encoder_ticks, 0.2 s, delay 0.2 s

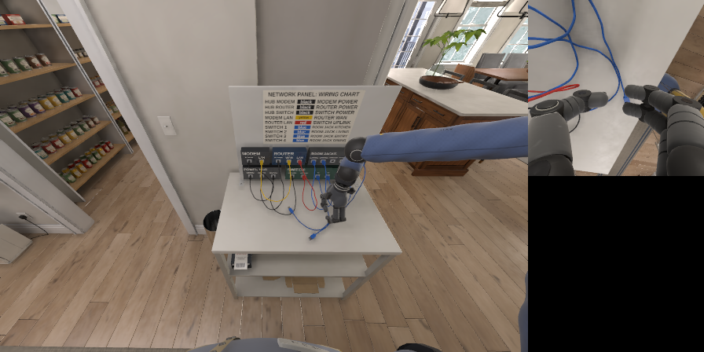R joints 102 52 -123 117 -63 -1 -41, 637 -308 112, -3 6 -100, -97 -23 1, 23, tips 0 -23 159, 15 22 161, -15 22 160. Torso joints 850. Base. Head 0 42. Camera 140 -8 812, 74 0 -67, 0 -100 0
3205,2636,649,3375,1328,2038,1578,23,0,-23,159,15,22,161,-15,22,160,850,0,0,2048,2048,2527

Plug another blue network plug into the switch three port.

3186,2601,639,3422,1344,2006,1453,22,0,-24,159,15,22,161,-15,22,160,851,0,0,2048,2049,2526
